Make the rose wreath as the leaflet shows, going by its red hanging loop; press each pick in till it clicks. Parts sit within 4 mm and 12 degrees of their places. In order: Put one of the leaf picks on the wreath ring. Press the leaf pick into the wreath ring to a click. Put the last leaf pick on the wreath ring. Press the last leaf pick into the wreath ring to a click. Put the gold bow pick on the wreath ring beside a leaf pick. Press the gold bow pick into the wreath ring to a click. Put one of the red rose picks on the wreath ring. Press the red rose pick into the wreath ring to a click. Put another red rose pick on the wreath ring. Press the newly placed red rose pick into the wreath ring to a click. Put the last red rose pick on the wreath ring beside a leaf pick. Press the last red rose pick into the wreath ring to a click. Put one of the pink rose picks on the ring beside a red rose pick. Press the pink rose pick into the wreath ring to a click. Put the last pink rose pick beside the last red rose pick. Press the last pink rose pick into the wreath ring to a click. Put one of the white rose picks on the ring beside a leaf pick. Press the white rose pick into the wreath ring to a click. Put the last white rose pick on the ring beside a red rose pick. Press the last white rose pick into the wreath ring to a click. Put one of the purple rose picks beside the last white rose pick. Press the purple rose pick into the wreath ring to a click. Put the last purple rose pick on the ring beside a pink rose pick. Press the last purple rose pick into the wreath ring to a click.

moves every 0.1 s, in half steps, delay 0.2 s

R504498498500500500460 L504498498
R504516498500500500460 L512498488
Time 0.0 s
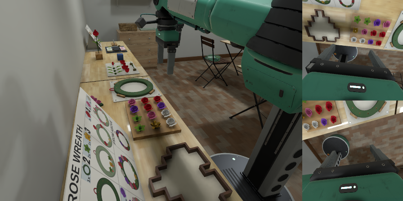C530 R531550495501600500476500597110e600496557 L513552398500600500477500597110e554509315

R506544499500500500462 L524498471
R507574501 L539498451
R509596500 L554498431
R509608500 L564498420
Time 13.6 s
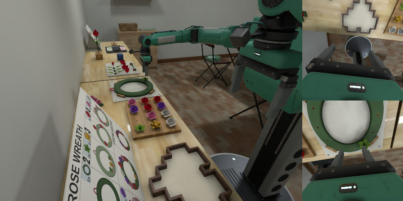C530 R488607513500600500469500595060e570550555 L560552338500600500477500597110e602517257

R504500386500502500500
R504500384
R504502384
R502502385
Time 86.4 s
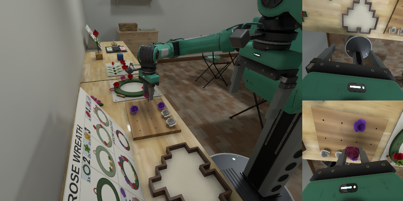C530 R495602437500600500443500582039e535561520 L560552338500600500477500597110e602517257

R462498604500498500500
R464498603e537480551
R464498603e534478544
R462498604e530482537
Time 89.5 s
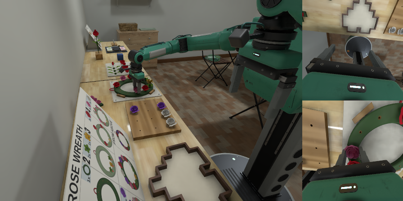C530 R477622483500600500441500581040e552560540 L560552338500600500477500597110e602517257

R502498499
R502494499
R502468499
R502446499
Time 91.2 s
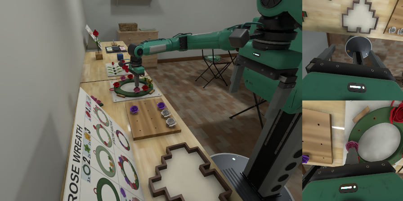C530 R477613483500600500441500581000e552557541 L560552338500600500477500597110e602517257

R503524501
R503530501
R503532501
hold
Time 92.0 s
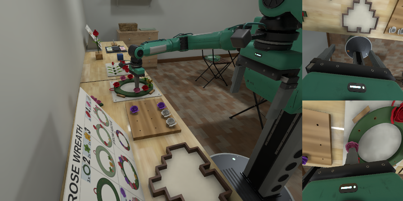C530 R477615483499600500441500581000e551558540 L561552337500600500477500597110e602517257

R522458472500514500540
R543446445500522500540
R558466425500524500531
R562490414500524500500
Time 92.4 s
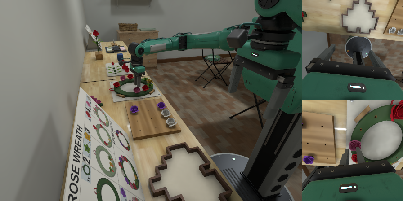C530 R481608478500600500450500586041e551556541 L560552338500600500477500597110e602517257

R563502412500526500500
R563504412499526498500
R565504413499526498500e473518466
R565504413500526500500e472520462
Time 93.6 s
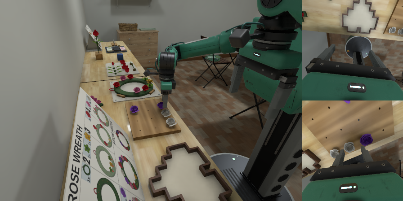C530 R518609426500600500500500600054e535569517 L560552338500600500477500597110e602517257

hold
hold
hold
hold
R500524500
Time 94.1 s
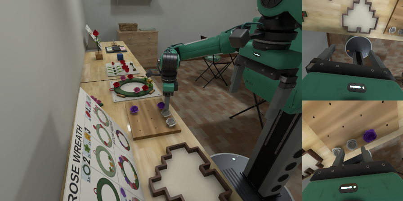C530 R520609424500600501503499600054e534570514 L560552338500600500477500597110e602517257

R500550500
R501560502
R501552502
R501536502
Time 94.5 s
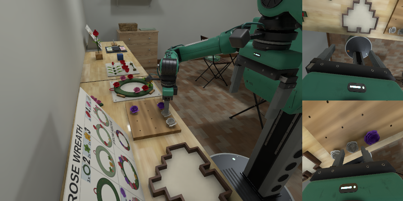C530 R519618424500600500503500600054e536574515 L560552338500600500477500597110e602517257

R502520499
R503508501
R503502501
hold
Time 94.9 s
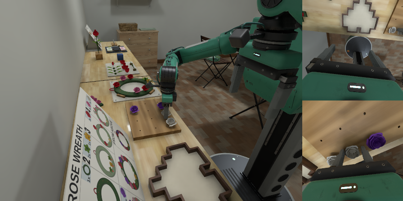C530 R519624424500600500503500600054e537576515 L560552338500600500477500597110e602517257

R502498499500500500481
hold
hold
R501498502
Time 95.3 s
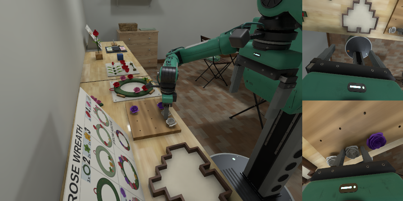C530 R519624424500600500503500600041e537576515 L560552338500600500477500597110e602517257

hold
hold
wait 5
R503474501
R502444504e490476502
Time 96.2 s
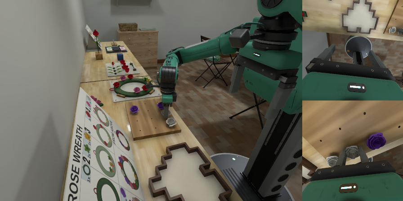C530 R519624424500600500503500600039e537576515 L560552338500600500477500597110e602517257

R496420515e489462510
R490414531e493452523
R480432558e511460543
R470454582e529464564
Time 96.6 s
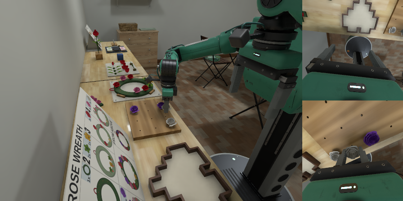C530 R519611426499600500503500600039e536568518 L560552338500600500477500597110e602517257

R465476596
R462490599
R463498601500498500500
R462498599
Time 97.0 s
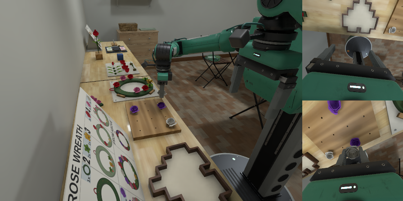C530 R512603444500600500503500600039e544561532 L560552338500600500477500597110e602517257

R462498599
R464498598
R464498598
R462498599
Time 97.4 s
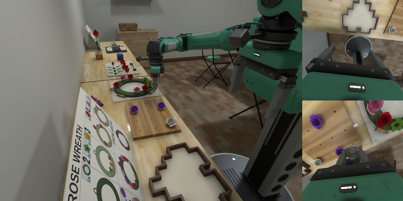C530 R504603462500600500502500600039e553557542 L560552338500600500477500597110e602517257

R462498599
R464498598501498502500
R464498598e527478521
R464496598e520480515
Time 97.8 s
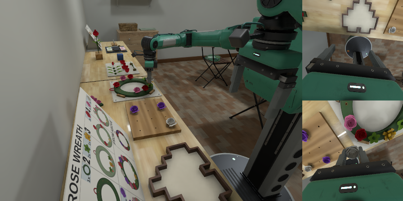C530 R495603487500600500502500600039e564551551 L560552338500600500477500597110e602517257

R464496598e517484512
R464498598
R464496598
R464498598502498499500
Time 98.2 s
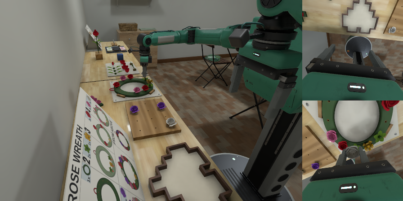C530 R487603508500600500501500600039e569548554 L560552338500600500477500597110e602517257

R463498596
R465496591
R473496574
R481498555
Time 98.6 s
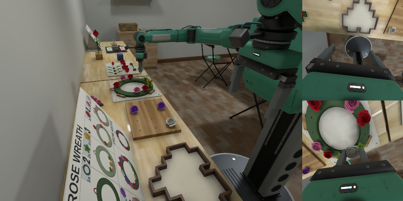C530 R478603529501600499500501600039e568548554 L560552338500600500477500597110e602517257

R491498528
hold
R501496497501500502500
hold
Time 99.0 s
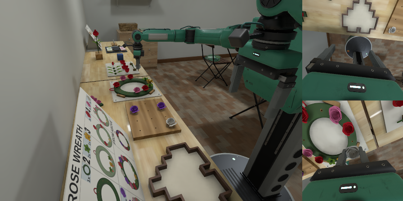C530 R474603540500600500500500600039e567548553 L560552338500600500477500597110e602517257

R503502497
R503532497
R502562495
R503566497
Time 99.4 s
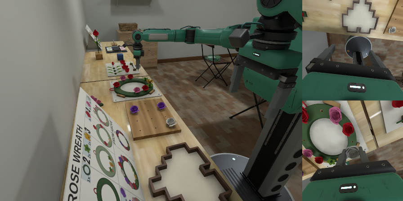C530 R474604539500600500500500600039e567549553 L560552338500600500477500597110e602517257

R502550499
R502532499
R504522498
R504520498
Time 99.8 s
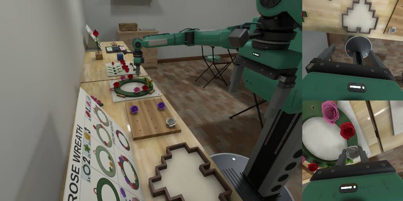C530 R474617539500600500500500600039e566552553 L560552338500600500477500597110e602517257

R502518499
R501510497
hold
hold
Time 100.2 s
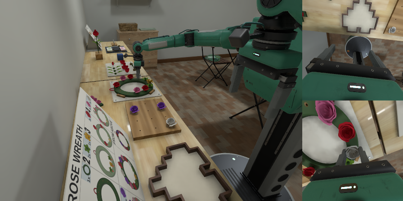C530 R474622539500600500500500600039e566553552 L560552338500600500477500597110e602517257

hold
hold
R501496497
R500494496
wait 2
R503496497500500500510
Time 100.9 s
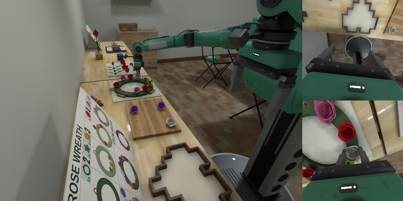C530 R474622539500600500500500600039e566553552 L560552338500600500477500597110e602517257

R503496497500500500509
hold
hold
R502492499
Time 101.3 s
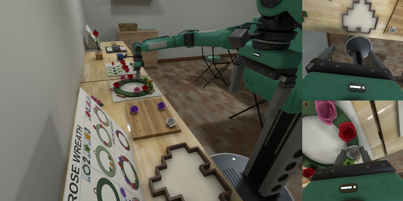C530 R474622538500600501500499600048e566553552 L560552338500600500477500597110e602517257

R502468499
R502444499
R504452498
R506474499e501488502
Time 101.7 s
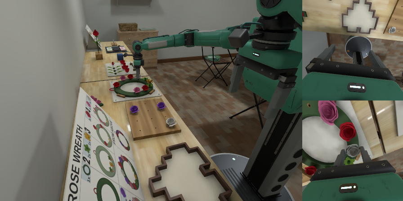C530 R474616538500600500500500600048e566552553 L560552338500600500477500597110e602517257

hold
hold
hold
R501498497500500500460
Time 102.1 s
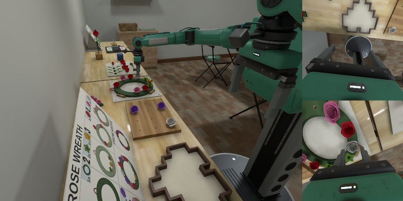C530 R475613539500600500500500600048e567550553 L560552338500600500477500597110e602517257

R501496497500500500460
R502496499500500500460
R502496499500500500472
R504498498
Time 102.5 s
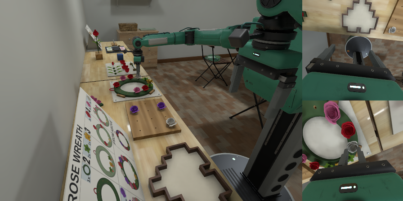C530 R475613538500600500500500600017e567550553 L560552338500600500477500597110e602517257

hold
R502502499
R502512499
R502520499
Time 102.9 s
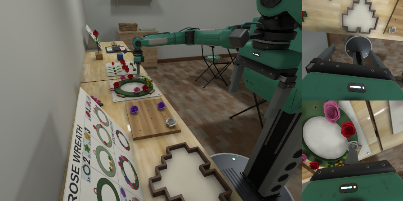C530 R475613538500600500500500600000e567550553 L560552338500600500477500597110e602517257

R502524499
R502528499
R502528499
hold
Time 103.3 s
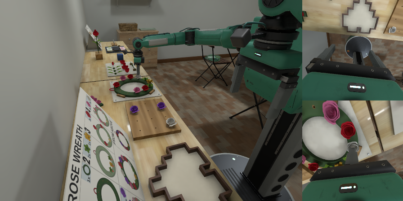C530 R475615538499600500500500600000e566551553 L561552337500600500477500597110e602517257

hold
hold
R503502501
R505476496499500498540
R514454469498504501540
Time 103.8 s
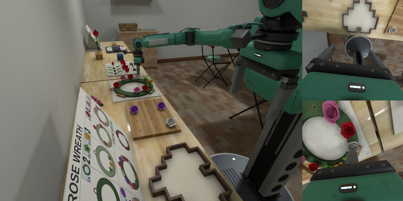C530 R475615538500600501500499600000e566551553 L561552337500600500477500597110e602517257

R528444436499508503540
R537462413501510502531
R539486403500512500500
R537500399499514498500
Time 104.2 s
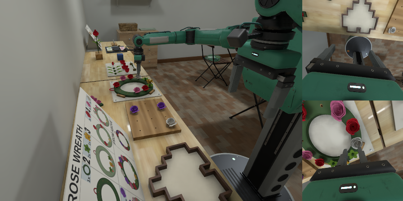C530 R478607530499600500504500600051e569548554 L560552338500600500477500597110e602517257

R537502399499516498500
R540502400500516500500e484508490
R541500397498514501500e478508486
R541500397497514499500e475514483
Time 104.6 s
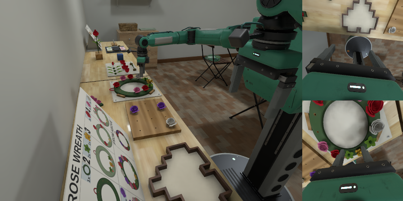C530 R485607511500600501513499599054e568550554 L560552338500600500477500597110e602517257

R541500397499514498500e470522479
R539500398500514500500e466522474
R540502400500514500500
R540502400500514500500
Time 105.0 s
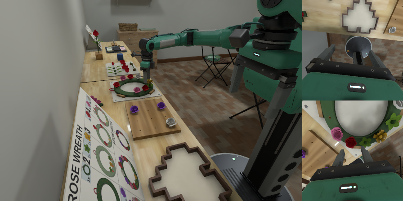C530 R494607486500600500525500597054e562553549 L560552338500600500477500597110e602517257

R539502398497514499500
R540500400497514499500
R540500400500516500500
R540502400500516500500e448528440
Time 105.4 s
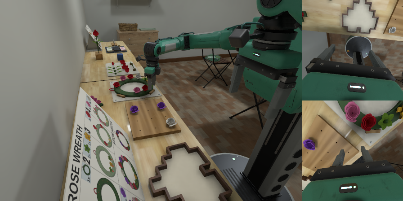C530 R503608465500600500536500593054e553559541 L560552338500600500477500597110e602517257

R539502398500514500500
R540502400500514500500
R540500400498514501500
R540500400498514501500
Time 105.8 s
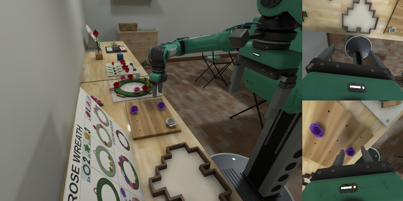C530 R511608443500600501546499589054e542566527 L560552338500600500477500597110e602517257

R542502399499514498500
R540502400499514498500e453506412
R537500404500514500500e453490414
R532500421500510500500e466496427
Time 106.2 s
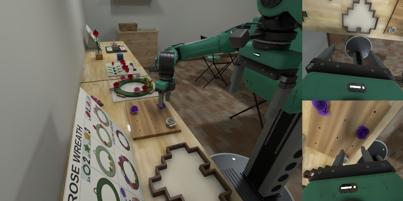C530 R518609424500600500554500584054e535571514 L560552338500600500477500597110e602517257

R523500445498506501500
R513500472
hold
hold
